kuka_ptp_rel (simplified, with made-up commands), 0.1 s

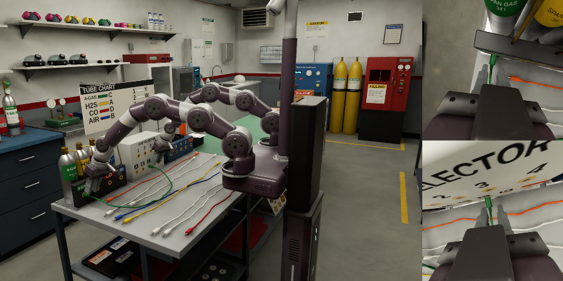R joints -18 52 12 72 -15 17 36, 637 -18 77, 45 7 -89, -5 -99 -11, 23. L joints 19 56 9 66 -2 25 -16, 637 395 86, 38 15 -91, 5 -99 -14, 23. Torso joints 749. Base. Camera -385 1137 623, 49 -83 -28, -86 -50 -2

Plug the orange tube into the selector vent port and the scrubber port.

R: PTP_REL {A1 0.79, A2 -1.84, A3 0.77, A4 1.43, A5 -1.80, A6 2.22, A7 5.28}
L: PTP_REL {A1 -0.27, A2 -1.44, A3 0.27, A4 1.39, A5 -1.30, A6 1.43, A7 5.82}
